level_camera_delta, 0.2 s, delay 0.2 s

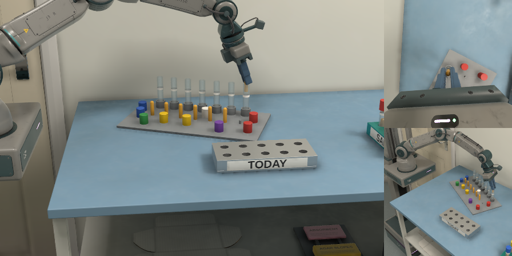R 157 519 1666, 32 94 10, 26 1 -97, 11. Base. Camera 1492, -1 38 93, 100 1 0

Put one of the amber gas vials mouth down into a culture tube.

R501500500500500500517 B500500500
